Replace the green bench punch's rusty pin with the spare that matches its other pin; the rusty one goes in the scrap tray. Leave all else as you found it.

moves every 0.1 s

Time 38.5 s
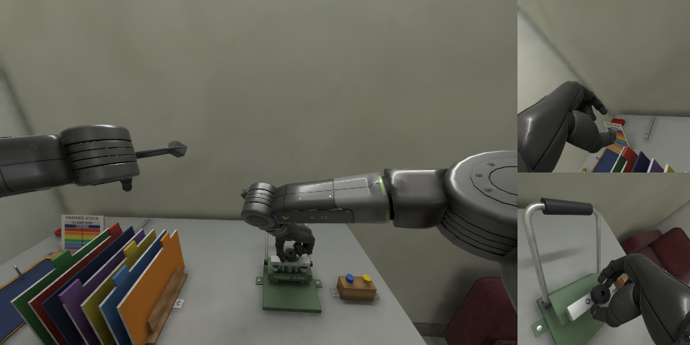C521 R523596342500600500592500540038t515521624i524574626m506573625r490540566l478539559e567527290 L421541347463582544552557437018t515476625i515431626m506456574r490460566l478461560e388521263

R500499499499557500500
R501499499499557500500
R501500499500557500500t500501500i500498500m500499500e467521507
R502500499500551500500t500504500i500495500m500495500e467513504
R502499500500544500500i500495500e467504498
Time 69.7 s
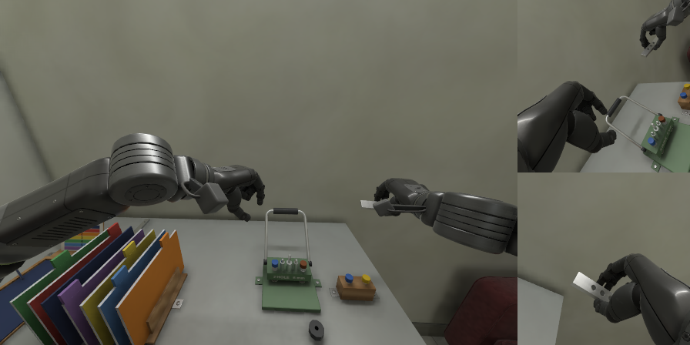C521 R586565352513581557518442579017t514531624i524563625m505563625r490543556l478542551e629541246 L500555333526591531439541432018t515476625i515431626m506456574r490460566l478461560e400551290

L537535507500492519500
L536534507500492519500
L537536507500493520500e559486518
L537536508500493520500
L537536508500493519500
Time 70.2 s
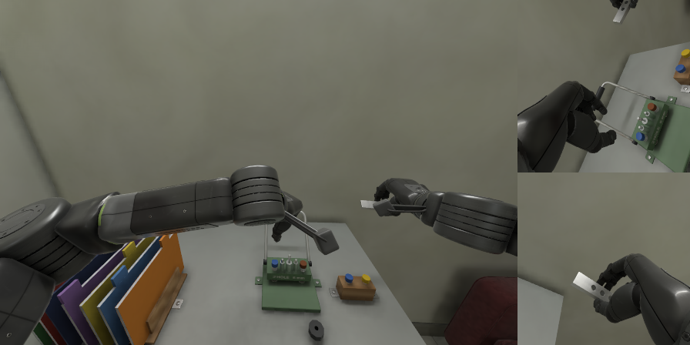C521 R586565352513581557518442579017t514531624i524563625m505563625r490543556l478542551e629541246 L517574337489594532438519424018t515476625i515431626m506456574r490460566l478461560e429545300

L536536507500492518500
L534534507500493517500
L528529506500494515500
L522522504500496512500
L512513502500498507500
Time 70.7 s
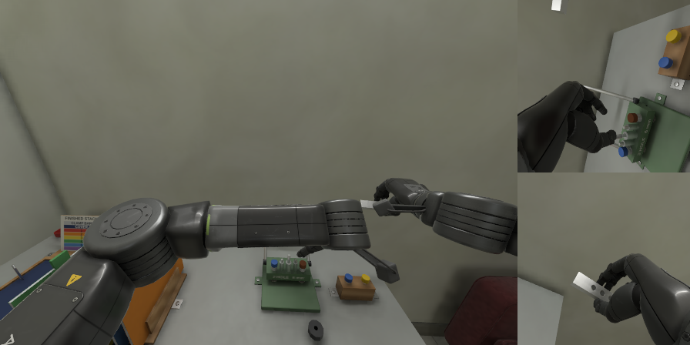C521 R586565352513581557518442579017t514531624i524563625m505563625r490543556l478542551e628541246 L532590340459587528445501417018t515476625i515431626m506456574r490460566l478461560e458547300

hold
hold
L499498499
hold
hold
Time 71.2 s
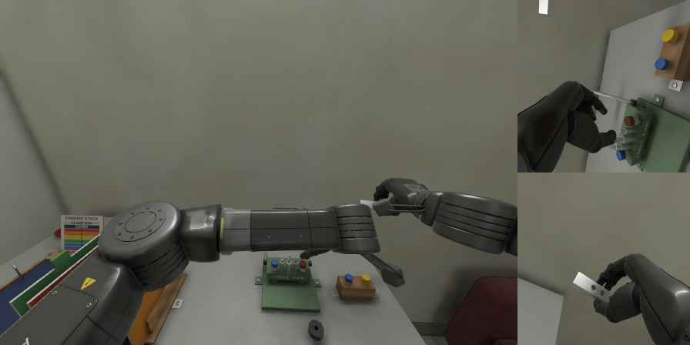C521 R585565352513581557518442579017t514531624i524563625m505563625r490543556l478542551e628541246 L534591341457586528445500416018t515476625i515431626m506456574r490460566l478461560e461547300

hold
hold
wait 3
Rt503515496i499492497m501493497 L498499500
hold
hold
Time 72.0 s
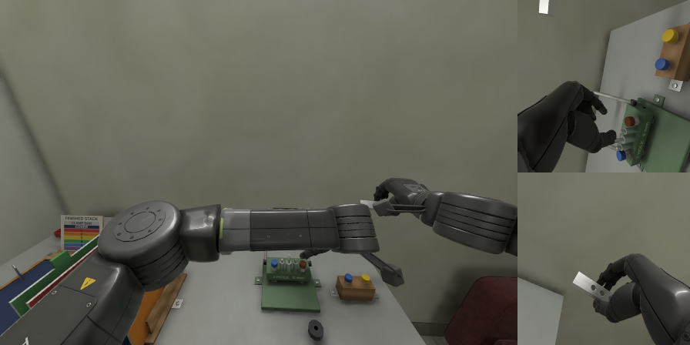C521 R586565352513581557518442579017t515531624i524563625m506563625r490543556l478542551e628541246 L533591341457586528445500417018t515476625i515431626m506456574r490460566l478461560e461547300

hold
L498509498
L496519498
L496524499
L497521500e500520503
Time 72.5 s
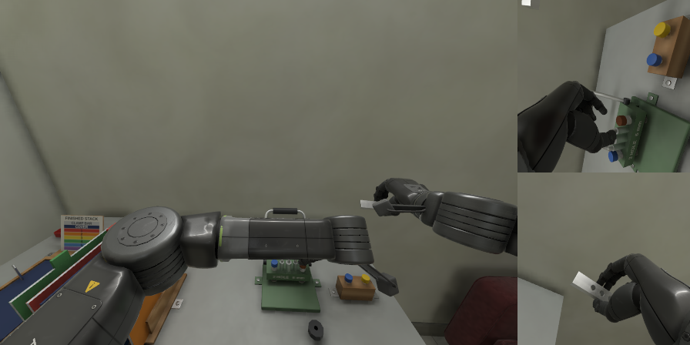C521 R586565352513581557518442579017t515531624i524563625m507563625r490543556l478542551e628541246 L532597341457586528445500416018t515476625i515431626m506456574r490460566l478461560e460551301

L498518499e501520503
L499514499e501513501
L499507499
L499501499
hold
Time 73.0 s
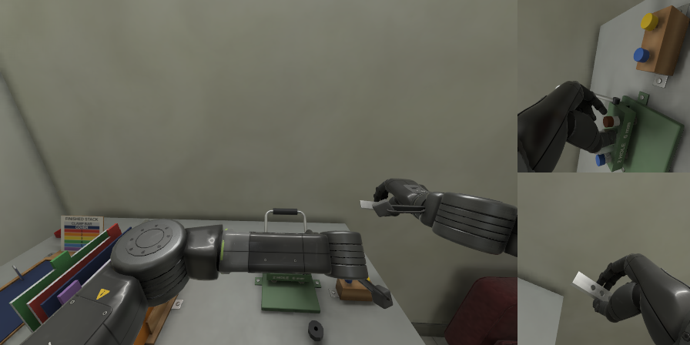C521 R586565352513581557518442579017t515531624i524563625m507563625r490543556l478542551e628541246 L532604341457586528445500417018t515476625i515431626m506456574r490460566l478461560e460557302

Lt500496500i500503500
Lt500491500i500509500
L499499499t500487500i501512500
Lt500495499i500504499m500500499
Lt501492497i501507497m500500497r500500497l501500497
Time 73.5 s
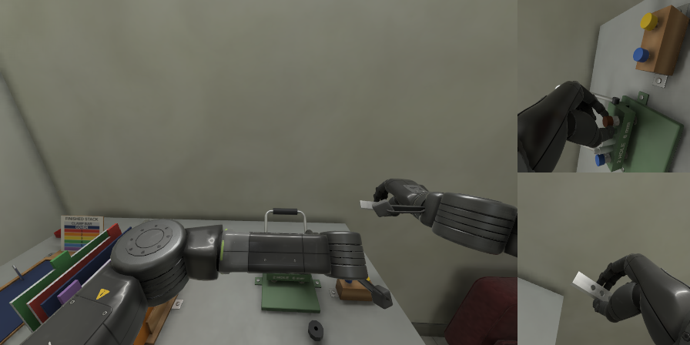C521 R586565352513581557518442579017t515531624i524563625m507563625r490543556l478542551e628541246 L532604341457586528445500417006t515468625i516438626m506456574r490460566l478461560e460557302

Li501508497
Lt501491498i501509498m500500497r500500497
Lm500500497r500500497l501500498
Lm500500497l501500498
Lm500500497r500500497l500500498
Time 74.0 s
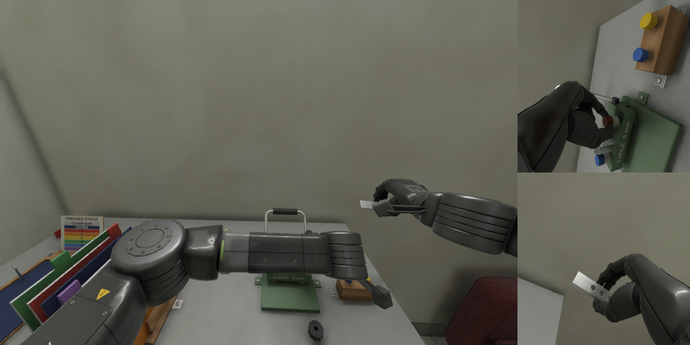C521 R586565352513581557518442579017t515531624i524563625m507563625r490543556l478542551e628541246 L532604341457586528445500417005t515468624i515439625m506456569r490460561l479460555e460557302

Lm500500497r500500497l500500498
hold
L499492499m500500497r500499498l500499498
L499480499
L499469499
L499465499m500499498r500499499l500499499
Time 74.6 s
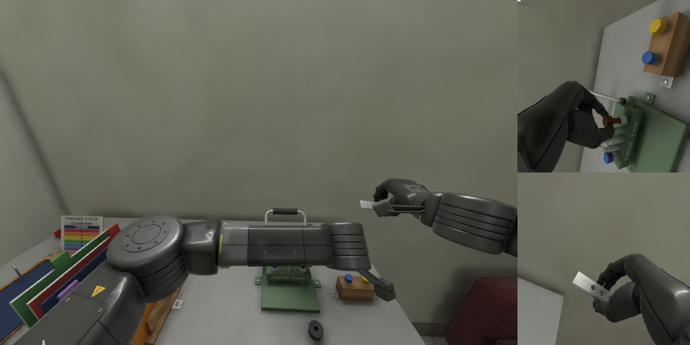C521 R586565352513581557518442579017t515531624i524563625m507563625r490543556l478542551e628541246 L532598341457586528445500417005t515468624i515439626m507456565r490459558l478460553e460554301

L498463500
L495462500500499500500
L485463504500497497500r499499499e489479498
L470467509500495493500e472480500
L457471513500492491500e459486501
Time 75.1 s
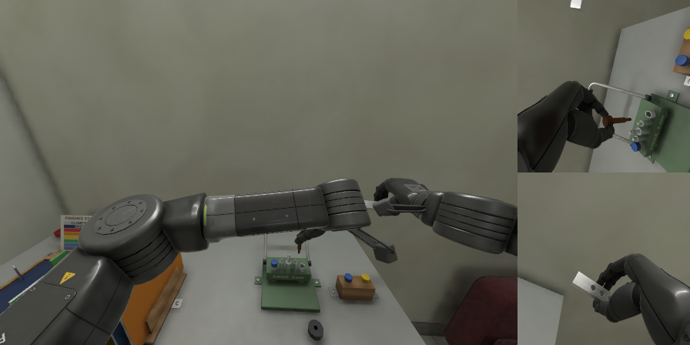C521 R585565352513581557518442579017t515531624i524563625m507563625r490543556l478542551e628541246 L527580343460588527448502415006t515468624i515439626m507455564r490458557l478459552e454544300

L450474515500491489500e455494501
L448477516499490488500e452498499
L447478516499490488500e453500497
Rt501516495i499493498 L447480516500490489500e455503495
L446483517500490489500e454505492
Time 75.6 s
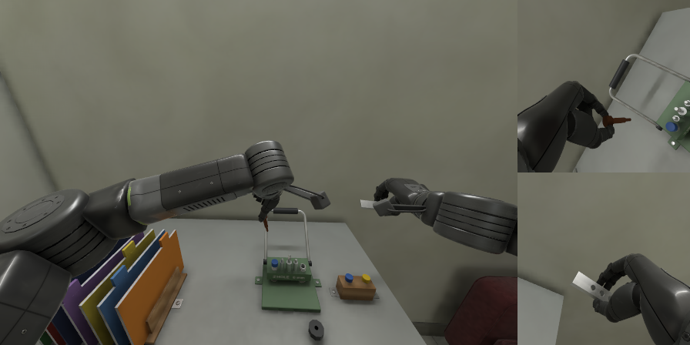C521 R586565352513581557518442579017t515531624i524563625m507563625r490543556l478542551e629541246 L502569351474594520465510407006t515468624i515439626m507455564r490458557l478459552e430542299

L445487517499490488500e455507490
L444491517499490488500e458509489
L444495517500490488500e458514487
L443499517500489488500e460514485
L444503517499489488500e463516484
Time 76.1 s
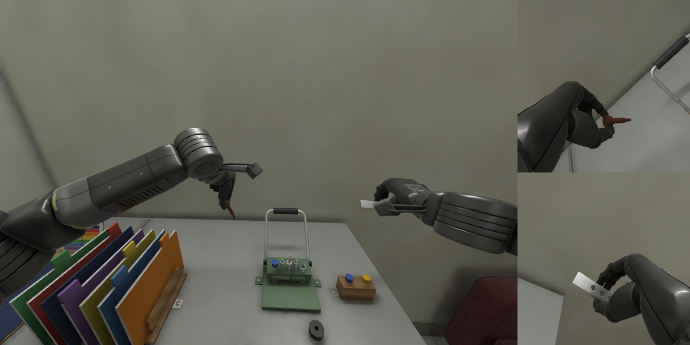C521 R586565352513581557518442579017t515531624i524563625m507563625r490543556l478542551e629541245 L475566361492598516485515402006t515468624i515439626m507455564r490458557l478459552e408548294

L444505517499490488500e467515484
L444507517500490488500e469515483
L443507517500490488500
L443507517500489488500
L444507516500490488500
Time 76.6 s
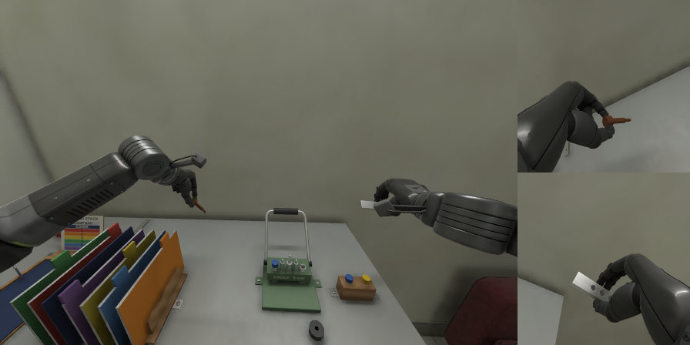C521 R586565352513581557518442579017t515531624i524563625m507563625r490543556l478542551e629541246 L447569370511598515506514401006t515468624i515439626m507455564r490458557l478459552e393555285

L445508516500490488500
L445508516500490488500
L445507516500489488500e488507489
L444507517500489487500e491504492
L445507517500489487500
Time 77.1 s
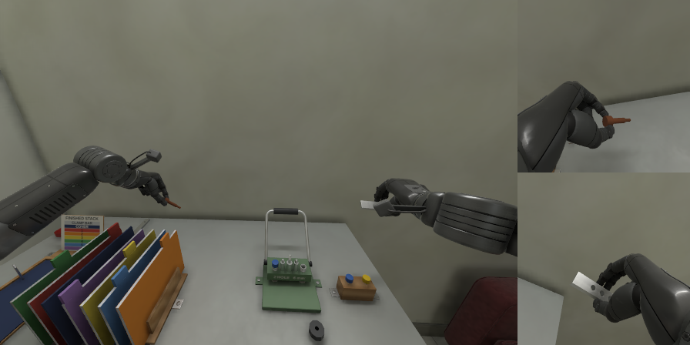C521 R586565352513581557518442579017t515531624i524563625m507563625r490543556l478542551e629541246 L420574380529594518527510404006t515468624i515439626m507455564r490458557l478459552e385560279

L446508516500490488500
L447507515500490489500
L449507515500490489500
L456506513500491490500
L467504509500494493500
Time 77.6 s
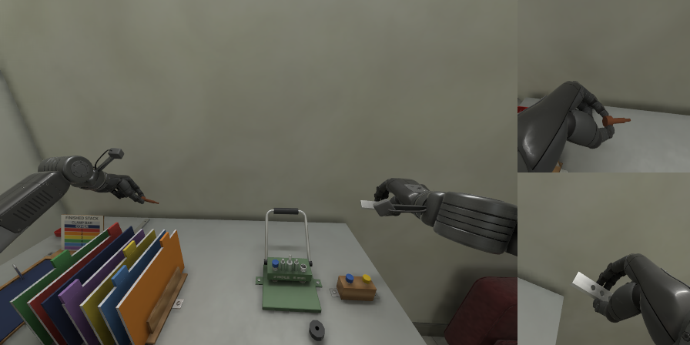C521 R586565352513581557518442579017t515531624i524563625m507563625r490543556l478542551e629541245 L395578388544587523544502410006t515468624i515439626m507455564r490458557l478459552e387562280

L479502505500496496500
L491499502
Rt503516495i499494498m499493497
hold
hold
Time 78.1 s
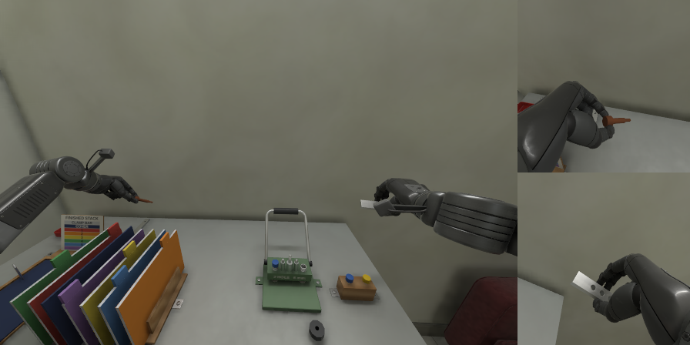C521 R586565352513581557518442579017t515531624i524563625m506563625r490543556l478542551e629541245 L389578390547585524547500412006t515468624i515439626m507455564r490458557l478459552e389561282

hold
hold
L501498498
L502498498
hold
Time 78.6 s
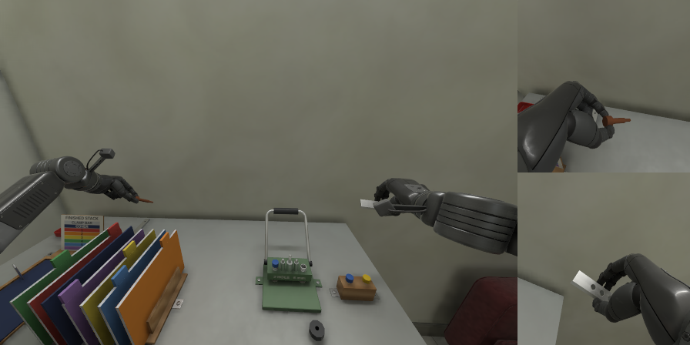C521 R586565352513581557518442579017t516531624i524563625m506563625r490543556l478542551e629541245 L389578390547585524547500412006t515468624i515439626m507455564r490458557l478459552e389562282

hold
Rt500516495i499493498m500494498
hold
hold
B500505500
B501515500
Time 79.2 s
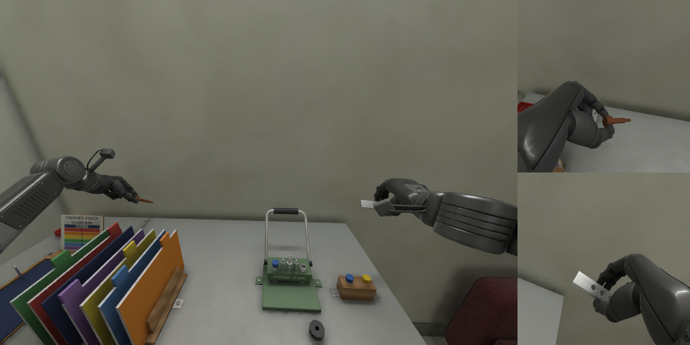C521 R586565352513581557518442579017t515531624i524563625m506563625r490543556l478542551e629541245 L389578390546585524547500412006t515468624i515439626m507455564r490458557l478459552e388562282

B503526499
B504536499
B504545499
B504553499
B505558499
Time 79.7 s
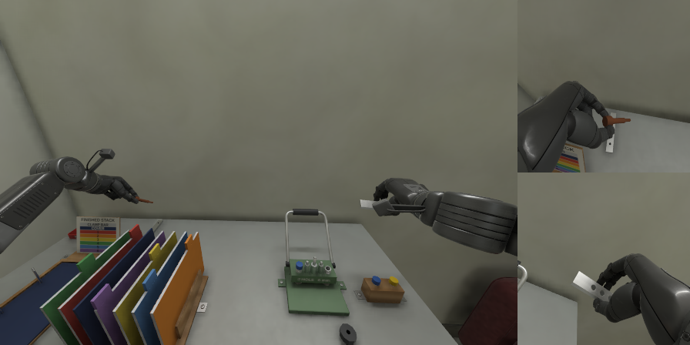C521 R585565352513581557518442579017t515531624i524563625m506563625r490543556l478542551e625541246 L389578390546585524547500412006t515468624i515439626m507455564r490458557l478459552e385562282

B506562499
B506566499
B506567499
B506566499
B506564499
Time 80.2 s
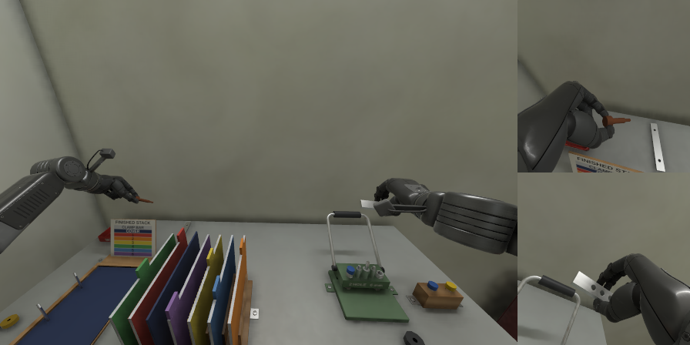C521 R586565352513581557518442579017t515531624i524563625m506563625r490543556l478542551e626541246 L389578390547585524547500412006t515468624i515439626m507455564r490458557l478459552e385562282

B506560499
B505553499
B504546499
B503538499
B503528499
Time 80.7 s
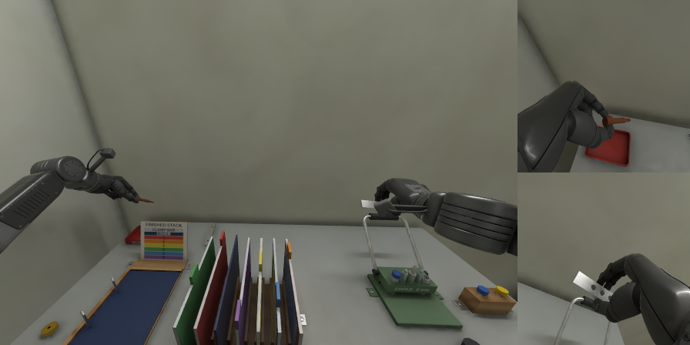C521 R587565351514581557518442579017t515531624i524563625m506563625r490543556l478542551e631541245 L390579390547585524547500412006t515468624i515439626m507455564r490458557l478459552e390562282

B502518499
hold
hold
hold
hold
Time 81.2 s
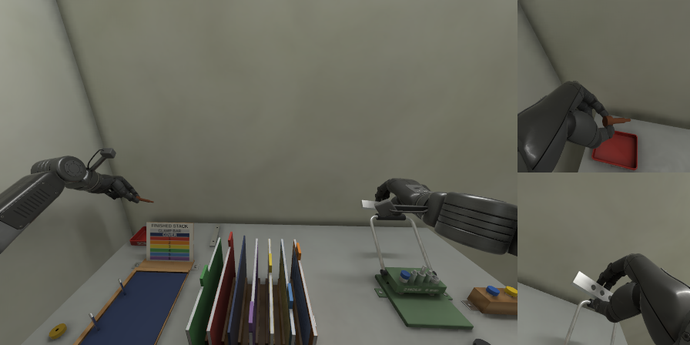C521 R586565352513581557518442579017t515531624i524563625m506563625r490543556l478542551e629541245 L390578390546585524547500411006t515468624i515439626m507455564r490458557l478459552e388562282

hold
hold
hold
hold
hold
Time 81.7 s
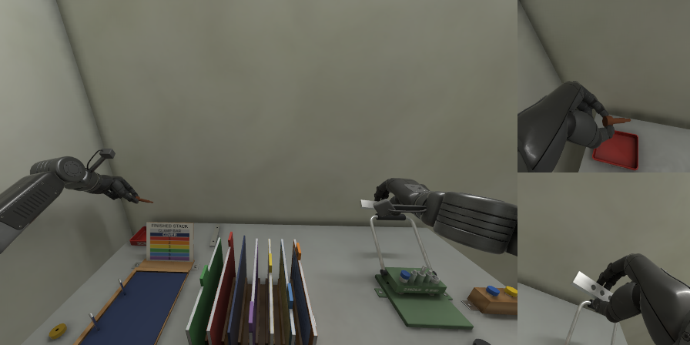C521 R586565352513581557518442579017t515531624i524563625m506563625r490543556l478542551e629541245 L389578390547585524547500412006t515468624i515439626m507455564r490458557l478459552e389562282

L501508499
L501519500
L501531501
L501536502500501500500
Rt502516495m499493497 L501537501
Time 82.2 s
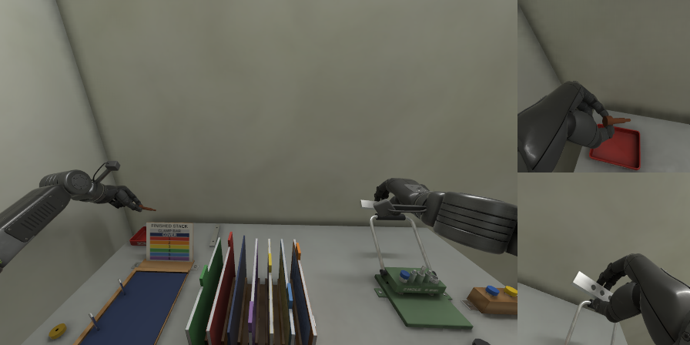C521 R586565352513581557518442579017t515531624i524563625m506563625r490543556l478542551e629541246 L390590391547585524546500411006t515468624i515439626m507455564r490458557l478459552e388567281

L502533501
L502527500
L502519500
L501509500
hold
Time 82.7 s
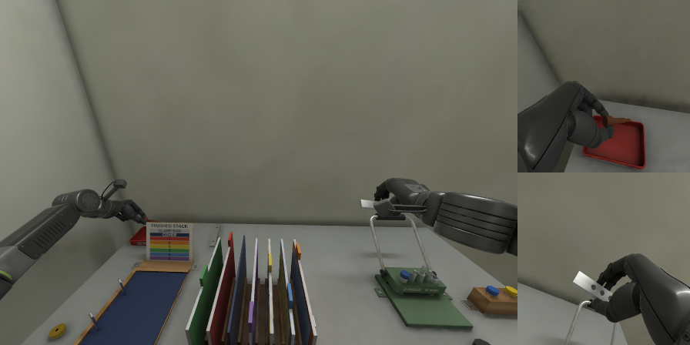C521 R586565352513581557518442579017t515531624i524563625m506563625r490543556l478542551e629541245 L390602391547585524546500411006t515468624i515439626m507455564r490458557l478459552e388573281

hold
hold
L500499498
hold
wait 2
L502509499
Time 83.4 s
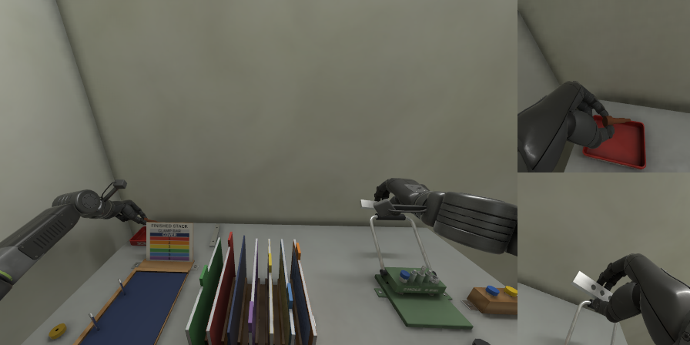C521 R586565352513581557518442579017t515531624i524563625m506563625r490543556l478542551e629541245 L390603392547585524546500411006t515468624i515439626m507455564r490458557l478459552e388574280

L504519498
L504525498
L502521499
L501518499
L501515499e501504500
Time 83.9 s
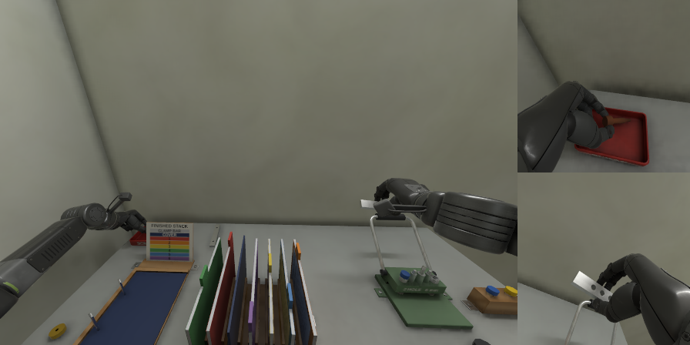C521 R586565352513581557518442579017t515531624i524563625m506563625r490543556l478542551e629541245 L392614391547585524546500411006t515468624i515439626m507455564r490458557l478459552e388579280

L500514498
L499512498t500494498i501506498
L500508499t500498499i500502499
Lt500501500i500499500
Lt500501500i500499500
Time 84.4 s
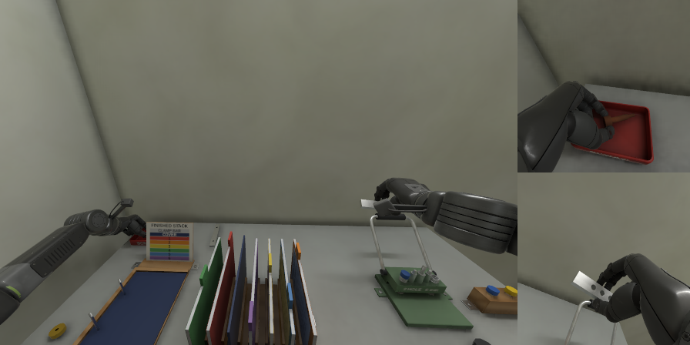C521 R586565351513581557518442579017t515531624i524563625m506563625r490543556l478542551e629541245 L391619391547585524546500411008t515469624i515437625m507455564r490458557l478459552e388580279

Lt500502500i500498500
Lt500502500i499498500
Lt500505500i499495500m500500502r500500501l500501501
Li500495500m500502504r500500503l501502503
Lm500501503r500501503l500501503
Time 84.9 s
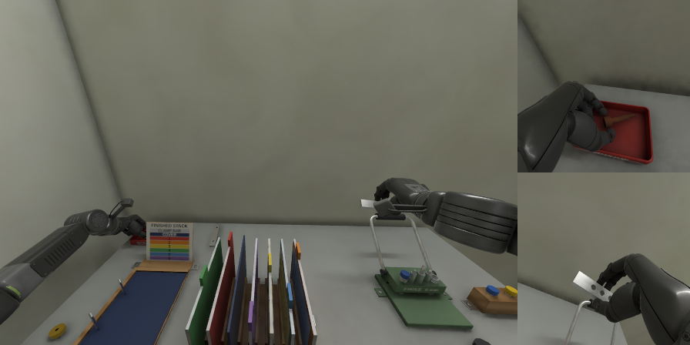C521 R586565352513581557518442579017t515531624i524563625m506563625r490543556l478542551e629541245 L391619391547585524546500411015t515474624i515432625m507456566r490458559l478460554e388580279

Lm500502505r500501507l501502503
Lm500502504r500501507l501502503
Lm500502504r500501507l501501503
Lm500500502r500500505
Lm500500502r500500504
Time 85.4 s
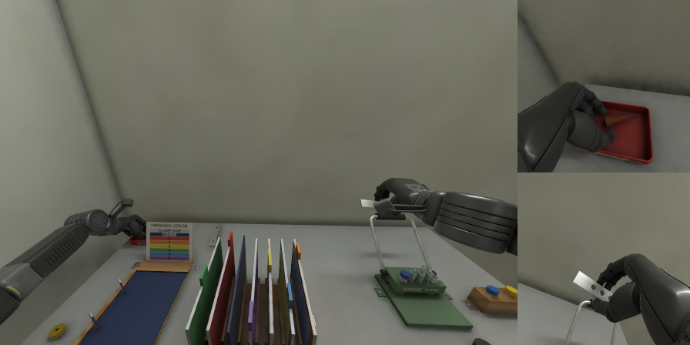C521 R586565352513581557518442579017t515531624i524563625m506563625r490543556l478542551e629541245 L391619391547585524546500411015t515475624i515431625m507458572r490460568l479461558e388580279

Lm500499502l500500501
Lr501500501l500500501
L500491499t501501500
L500478499m500499501
L501462499t500501500r500500498
Rt501516495 L503451498500501500500r499500497
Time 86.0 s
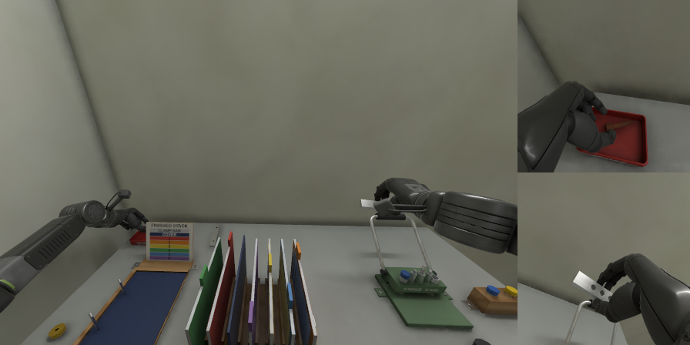C521 R586565351513581557518442579017t515531624i524563625m506563625r490543556l478542551e629541245 L392609391547585524546500411017t515476624i515431625m507457574r491460568l479461559e388577279

L508446496500502502500
L518446492500504504500
L530453488500505507500e494480496
L539459485500507509500
L545465482500509510500
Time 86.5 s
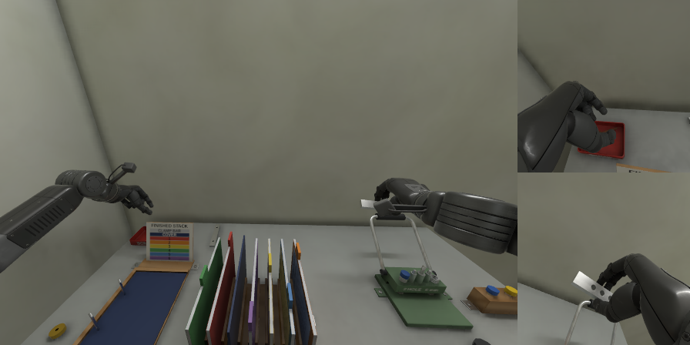C521 R586565352513581557518442579017t515531624i524563625m506563625r490543556l478542551e629541245 L404585386539590521538505408017t515476624i515431625m507457574r490460566l478462559e385567278

L547468481500510510500
L548470481500509511500
L549471481501509512500
L551474480501510512500e509485509
L552477480500511511500e511484510
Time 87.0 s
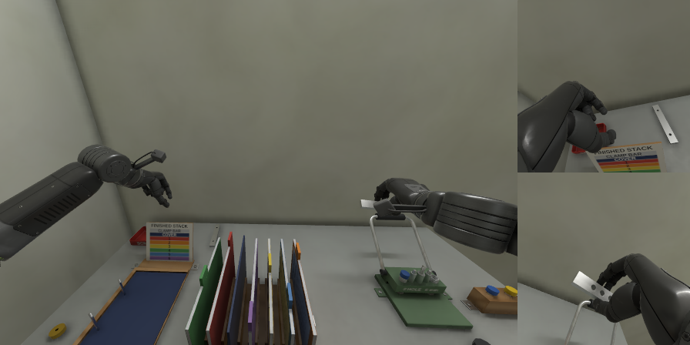C521 R586565352513581557518442579017t515531624i524563625m506563625r490543556l478542551e629541246 L426573377525595517522512403017t515476624i515431625m507457574r490460566l478462559e387561280

L553481479500511512500e514485512
L553486478500510512500e517487514
L555489478500510513500e520486515
L555493478500511513500
L555495478500511513500
